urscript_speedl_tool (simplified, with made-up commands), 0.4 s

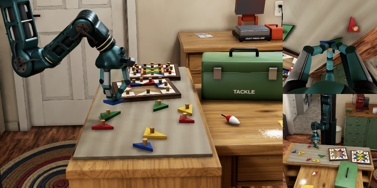R -102 425 1407, 0 100 -1, -97 0 -23, 8, tips 0 -12 152, 11 6 152, -11 6 152. Base. Camera 1407, -1 29 96, 100 3 0

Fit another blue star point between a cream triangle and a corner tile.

speedl(in_tool([-0.168, -0.078, -0.001, 0.00, -0.01, -0.73]), a=5)
rq_move(255)
set_thumb([0.000, 0.000, 0.000])
set_index([0.000, 0.000, 0.000])
set_middle([0.000, 0.000, 0.000])
set_base([0.000, 0.000, 0.000])
